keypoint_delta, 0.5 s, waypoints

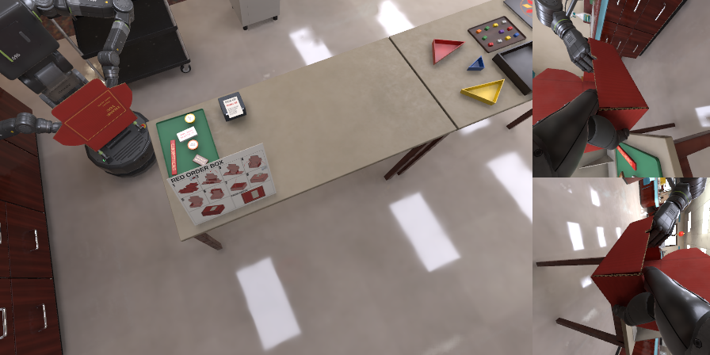R -928 1178 651, 45 80 -40, 66 0 75, 5, tips 14 37 124, 21 56 124, 4 57 124, -12 58 121, -27 57 109. L -769 1178 842, 47 79 -40, 65 1 76, 5, tips 13 -35 124, 21 -55 125, 4 -56 124, -13 -57 122, -28 -57 109. Base. Camera 1309, -3 94 35, 100 3 0

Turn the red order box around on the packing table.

R500500499503501504497501497t501517494i499491497m500496498r499500500l500500500 L500500499497500496503500504t500487496i500506498m501501500r500503499l501501500 B488514496
